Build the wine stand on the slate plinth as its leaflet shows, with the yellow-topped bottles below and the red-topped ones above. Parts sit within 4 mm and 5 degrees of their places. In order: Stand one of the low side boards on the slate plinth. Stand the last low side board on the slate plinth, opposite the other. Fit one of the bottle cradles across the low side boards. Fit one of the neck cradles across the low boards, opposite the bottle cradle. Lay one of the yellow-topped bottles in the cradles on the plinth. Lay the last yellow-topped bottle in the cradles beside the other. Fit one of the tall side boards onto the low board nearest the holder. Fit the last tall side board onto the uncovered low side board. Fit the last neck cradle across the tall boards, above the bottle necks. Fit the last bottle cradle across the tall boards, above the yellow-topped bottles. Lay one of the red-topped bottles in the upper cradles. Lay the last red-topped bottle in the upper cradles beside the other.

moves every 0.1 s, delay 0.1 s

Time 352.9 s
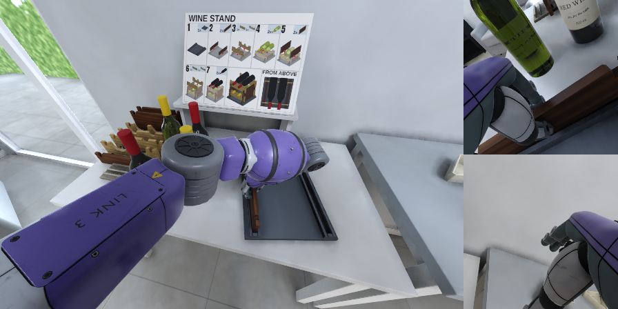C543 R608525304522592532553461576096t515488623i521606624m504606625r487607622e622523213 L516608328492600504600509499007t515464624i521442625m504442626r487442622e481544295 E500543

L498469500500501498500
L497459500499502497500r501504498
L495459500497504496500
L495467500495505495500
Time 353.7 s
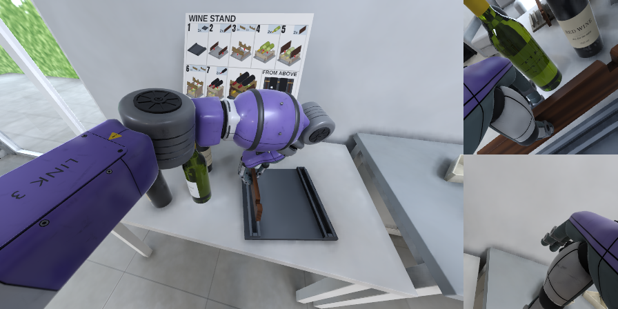C543 R608525304522592532553461576096t515488623i521606624m504606625r487607622e622523213 L515589327500600497600499491007t516464624i521441625m504442625r488443621e472528301 E500543

L502531500
L501524500
L500513500
hold
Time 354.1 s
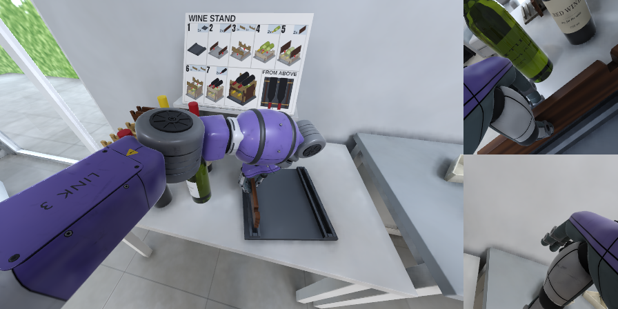C543 R608525304522592532553461576096t515488623i521606624m504606625r487607622e622523213 L515601327500600495599500489007t516464624i521441625m504442625r488443622e474535300 E500543

L500500500
Lt499483494r500502499
Lt501482494
L501503499500501501500
L502507498
L502509498500501501500
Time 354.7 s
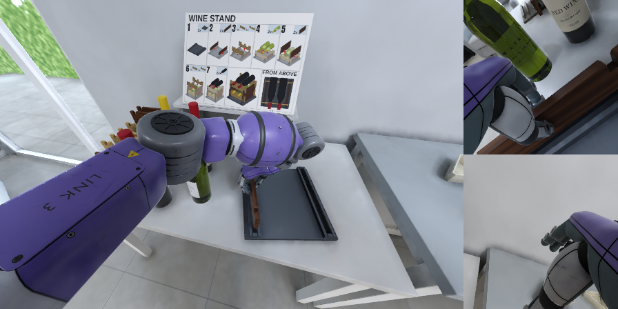C543 R608525304522592532553461576096t515488623i521606624m504606625r487607622e622523213 L515601327500600495599500489007t516464624i521441625m504442625r488444621e475536299 E500543

L501509499
L501509500
L500508501
L500505502
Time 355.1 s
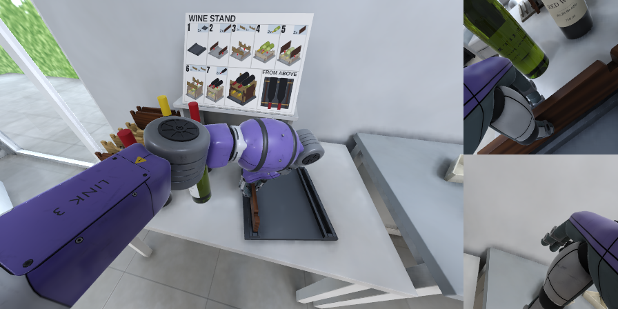C543 R608525304522592532553461576096t515488623i521606624m504606625r487607622e622523213 L516606327499600495599501488007t516463625i521441625m504442625r488444621e476539298 E500543

L500502504
L500501504
L500502503501500500500
L500504501502500500500
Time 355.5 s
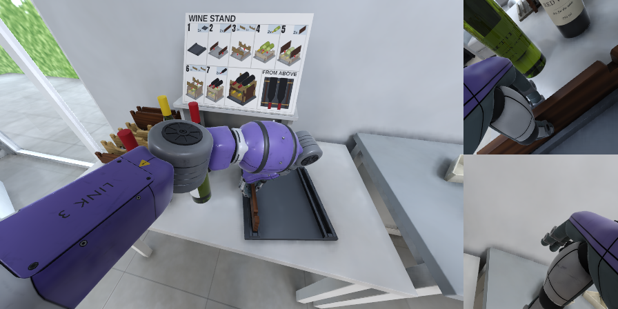C543 R608525304522592532553461576096t515488623i521606624m504606625r487607622e622523213 L516607328498600495599501488007t516464625i521441625m504442625r488444621e477540298 E500543

L500505500503500500500
L499506499504500500500
L499507499
L499505499502500500500
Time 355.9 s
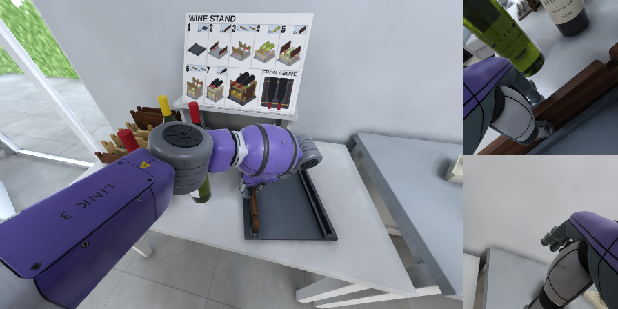C543 R608525304522592532553461576096t515488623i521606624m504606625r487607622e622523213 L516609327498600498599501488007t516464625i521441625m504442625r488444621e477541298 E500543

L500502500
hold
hold
Lt501487495i499508497m501504498r500501500
L500500500t500495498i500503499m500501499
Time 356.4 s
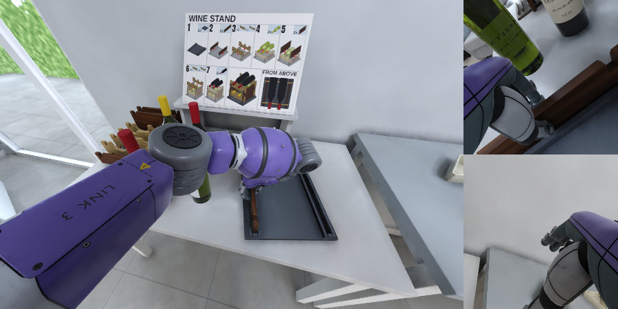C543 R608525304522592532553461576096t515488623i521606624m504606625r487607622e622523213 L516610327498600500599502488007t516464625i521441625m504442625r488444621e476541298 E500543

Lt500501500i500499500m500499500r500499500e498506500
L500499500t500501500i500499500m500499500
L500499500t500501500i500498500m500498500r500498500e497507499
L500496500t500502500i500498500m500497500r500497500e498505499
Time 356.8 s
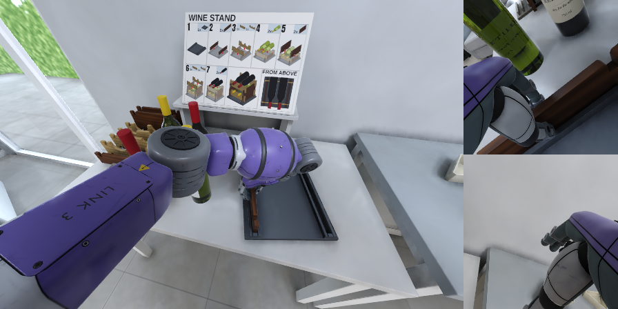C543 R608525304522592531553461576096t515488623i521606624m504606625r487607622e622523213 L516610327498600500599502488010t516466625i521439626m504441625r488443621e476542298 E500543

L500490500t500506500i500495500m500495500r500493500e496502500
L500481500t500503500i500498500m500498500r500496500e496494503
L499471501t499506500i500494500m500494500r500493500e496480506
L497463503500501500500i500497500e493468507
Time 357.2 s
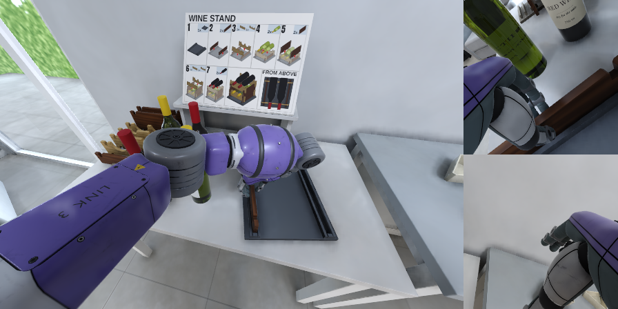C543 R608525304522592532553461576096t515488623i521606624m504606625r487607622e622523213 L516606327499600500599501488018t516470625i521436626m504437625r487437621e475543298 E500543

L491457509500505500500r500496500e487462508
L484454515500509500500e479462508
L476454520500512500500e472465508
L472456522500514500500e467466506
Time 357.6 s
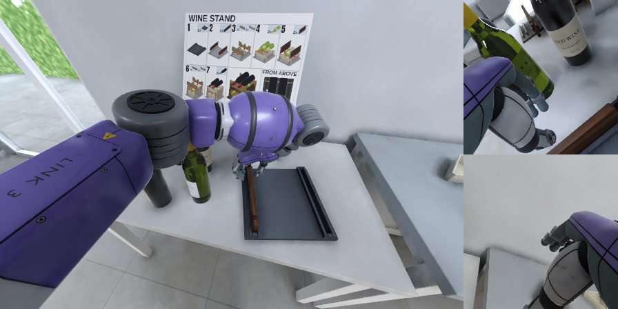C543 R608525304522592532553461576096t515488623i521606624m504606625r487607622e622523213 L511587332499600501598501479026t515474625i521433626m504432625r487432621e469529302 E500543

L470459522500515500500e467460502
L468460521501516500500e466450497
L466460519501516500500e466447491
L464459516501516500500e461455488
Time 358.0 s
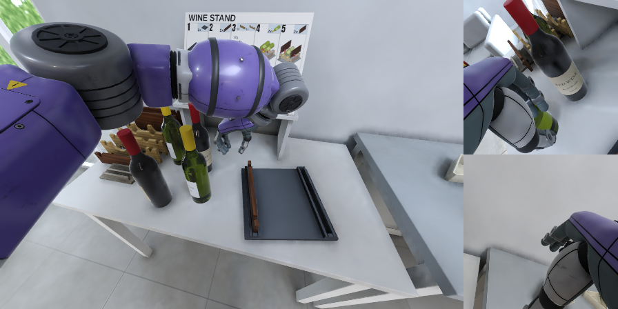C543 R608525304522592532553461576096t515488623i521606624m504606625r487607622e622523213 L500571340499600502592501461026t515474625i521433626m504432625r487432621e455512303 E500543

L462460513500515500500e458469488
L460461511501514500500e453477486
L458465509501514500500e453482484
L453469508500516500500e448486480
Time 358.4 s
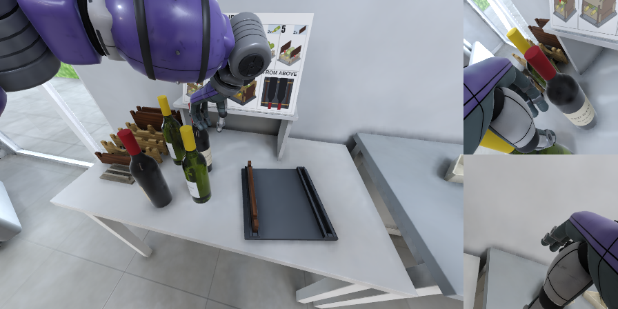C543 R608525304522592532553461576096t515488623i521606624m504606625r487607622e622523213 L483553346500600503580502440026t515474625i521433626m504432625r487432621e438497298 E500543

L450482507499517499500e446496479
L447492508499517499500e443509479
L446504510499517499500e446517479
L447514512499517500500e451519477
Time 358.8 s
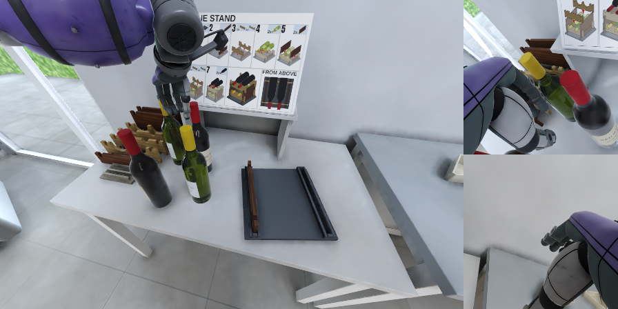C543 R608525304522592532553461576096t515488623i521606624m504606625r487607622e622523213 L462546350502600502563501422026t515474625i521433626m504432625r487432621e416495290 E500543

L449522512499517500500
L451525511499516500500
L451528512499516499500
L452528512499516499500
